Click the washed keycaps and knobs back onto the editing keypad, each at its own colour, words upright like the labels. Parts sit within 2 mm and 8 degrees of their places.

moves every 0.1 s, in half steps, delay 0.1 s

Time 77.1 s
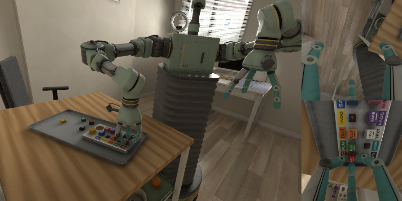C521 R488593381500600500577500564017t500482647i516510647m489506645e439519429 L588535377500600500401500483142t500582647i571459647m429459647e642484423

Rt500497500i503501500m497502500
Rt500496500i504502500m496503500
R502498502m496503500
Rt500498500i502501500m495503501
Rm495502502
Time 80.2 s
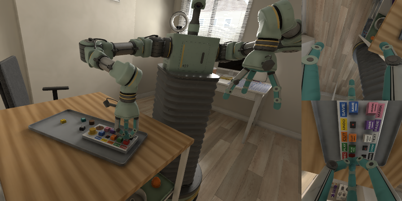C521 R484587383500600500573500568000t500494645i506503645m494503645e435515434 L588536377500600500401500483142t500582647i571459647m429459647e642484423

R414484578500442500500t500483502i515508502m485508502
R396494589500432500500i513508503m487508503
R390498591500430500500
R388498591500428500500t500498500
R388500591500428500500
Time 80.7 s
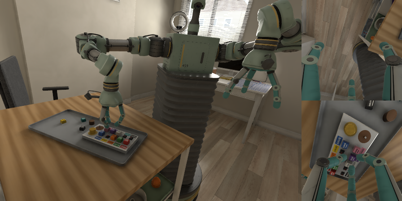C521 R462586402500600500532500595031t500477647i520512647m480512647e422511458 L588535377500600500401500483142t500582647i571459647m429459647e642484423

R390512591500428502500
R394524589500432502500
R412528574500442500500e486488582
R431524554500456500500e492494558
R463516531500474500500e495500528
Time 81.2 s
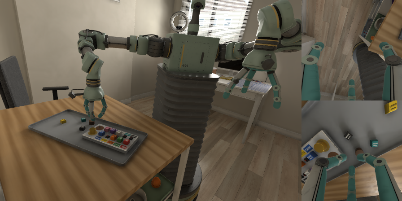C521 R440591420501600500485500599032t500476647i520512647m479512647e416507482 L588535377500600500401500483142t500582647i571459647m429459647e642485423

R484508512e498502504
R498502504e500502494
hold
R502498502
hold
hold
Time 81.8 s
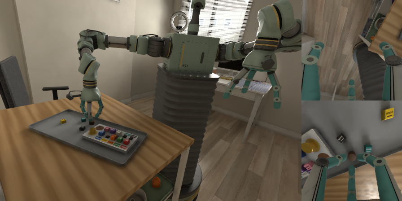C521 R438592421500600500480500598032t500476647i520512647m479512647e416507483 L588535377500600500401500483142t500582647i571459647m429459647e642485423

R502512504
R502524504
R502530504
R502522502
hold
R502502502
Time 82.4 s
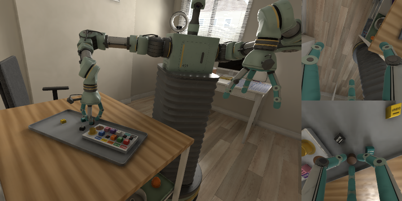C521 R438598421500600500480500598032t500476647i520512647m479512647e416507481 L588535377500600500401500483142t500582647i571459647m429459647e642485423

hold
Rt500505500i496498500m504498500
Ri495497500m505497500
Rt500505500m505497500
R502498502t500503499i497498498m504498498
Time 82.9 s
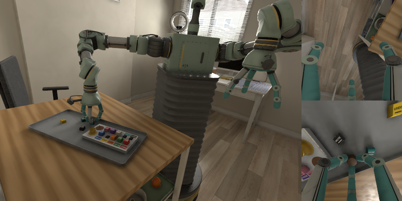C521 R438598421500600500480500598024t500481647i517510647m483510647e416507481 L588535377500600500401500483142t500582647i571459647m429459647e642484423

Rt500506497i493496496m507496496
hold
hold
hold
R516472488
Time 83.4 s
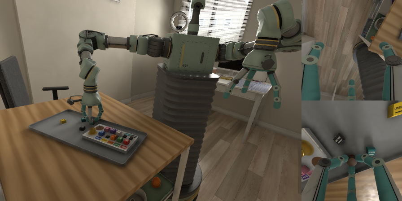C521 R438598421500600500480500598022t500482646i517510646m484509646e416507481 L588535377500600500401500483142t500582647i571459647m429459647e642485423

R531446471
R555430447
R568434434
R566458434
R553482449
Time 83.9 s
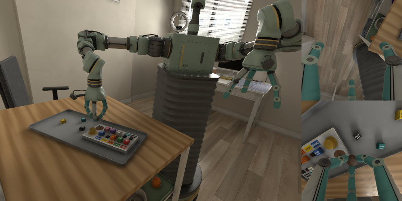C521 R449586410500600500480501598022t500482646i517510646m484509646e418508471 L588535377500600500401500483142t500582647i571459647m429459647e642484423

R529500471
R514504490
hold
hold
hold
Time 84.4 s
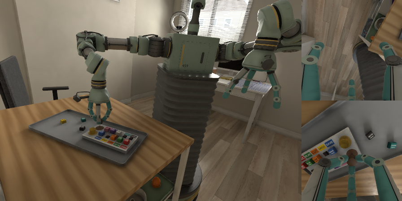C521 R452587406500600500480500598022t500482646i517510646m484509646e419509466 L588535377500600500401500483142t500582647i571459647m429459647e642484423

hold
R500506504t500504499i495497498m505497498
R500514504t500503499
R500518504i496497498m504498498
R502516502500500502500
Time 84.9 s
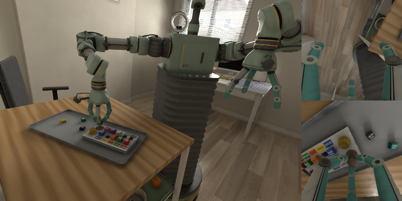C521 R452589406500600500480500598022t500481646i517510646m483509646e419510466 L588535377500600500401500483142t500582647i571459647m429459647e642484423

R502512504
R502512502i496498499
R502508502m504498499
R502506502t500502499i497499499m503499499
R502502504t500501500i499499500m501499500
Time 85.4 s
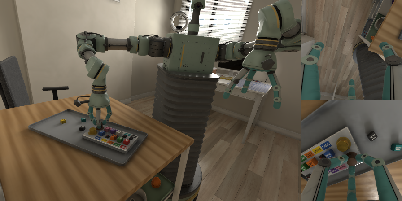C521 R452593406500600500480500598023t500481646i517510647m483510646e420510465 L588535377500600500401500483142t500582647i571459647m429459647e642484423

Rt500499500i501500500m499500500
Rt500498500i502501500m498501500
R500498502t500497500i503502500m497502500
Rt500496500i504502500m496502500
Rt500495500m497502500
Ri502501500m498502500
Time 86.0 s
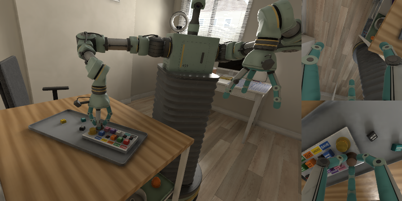C521 R452593406500600500480500598031t500477647i521512647m480511647e420510465 L588535377500600500401500483142t500582647i571459647m429459647e642484423

Ri501501500m498501500
hold
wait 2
R502480502
R502464502t500505500i496498500m504498500
R502462502i495497500
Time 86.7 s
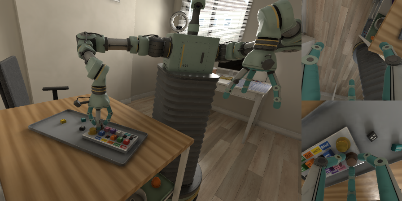C521 R452592406500600500480500598036t500474647i522513647m477513647e419510465 L588535377500600500401500483142t500582647i571459647m429459647e642484423

R502472502t500505500m504498500
Rt500505500i495497500m505498500
Rt500505500i495497500m504497500
R502502502t500505500i495497500m504497500
R502504502t500505500i495497500m505497500
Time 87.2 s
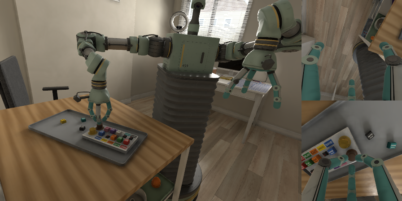C521 R452587406500600500480500598019t500483647i515508647m484509647e419509466 L588535377500600500401500483142t500582647i571459647m429459647e642484423

R502506504t500505500i495497500m505498500
R500506504t500505500i495497500m505497500
R500510502t500505500i495497500m505497500
R502514502t500505500i494497500m505497500
R502520502t500505500m505497500
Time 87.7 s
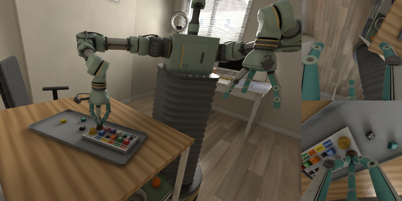C521 R452590406500600500480500598003t500490647i507504647m491505647e419510465 L588535377500600500401500483142t500582647i571459647m429459647e642484423

R502528502t500505500i497498500m505497500
R502530504t500506497i492496496m507496496
R500530504t500511494i485491491m514492491
Rt500515491i480489487m518489487
hold
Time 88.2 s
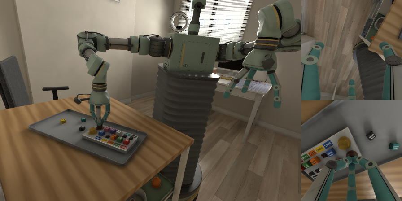C521 R452590406499600499480501598000t500494647i506504647m494504646e419510465 L589535378500600500401500483142t500582647i571459647m429459647e642485422

R502528504m517490489
R504524504t500518489i477486483m522487484
R502502504t500530477i463478463m536479464
R500480506504496498500t500535470i459475451m540476453
R484470508506482496500t500525480i468481467m531482468
R464466515508464492500t500502494i492495491m508496491
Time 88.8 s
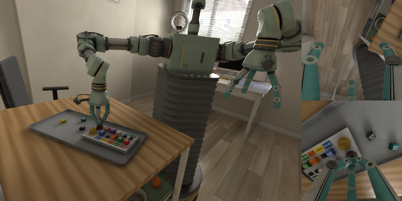C521 R452589406500600501479499598000t500495646i504503646m495503646e419510466 L588536377500600500401500483142t500582647i571459647m429459647e642485422

R439476524512440490500t500485500i512507500m488507500
R423486528516422490500t500484502i515509502m486509502
R409494528520410489500t500487503i513508503
R405496525524404491500m493504502
R401496525526400495500
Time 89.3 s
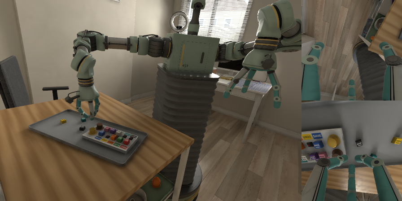C521 R436586411504599513433493574026t500478647i518510647m482510646e418508470 L588535377500600500401500483142t500582647i571459647m429459647e642484423

R399496527528394501500
R395500529528390505500
R395516529528388511500
R405528527526396513500
R425530522520414513500
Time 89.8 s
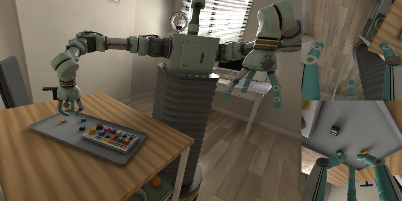C521 R412587418483594530402482499029t500477647i519511647m481511647e419510467 L588535377500600500401500483142t500582647i571459647m429459647e642484423

R448522515512440510500
R472514511506468506500
hold
R500502502
hold
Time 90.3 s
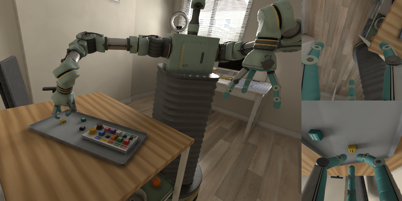C521 R402592420467590529409479464029t500477647i519511647m481511647e419510468 L588535377500600500401500483142t500582647i571459647m429459647e642484423

hold
hold
R502510502
R502524502
R502528502
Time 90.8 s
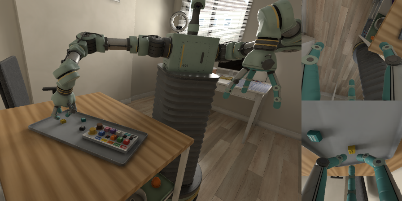C521 R402594420467590529409478464029t500477647i519511647m481511647e419511467 L588535377500600500401500483142t500582647i571459647m429459647e642484423

R502522502
R502510502
hold
hold
Rt500505500i496497500m504498500
Ri495497500
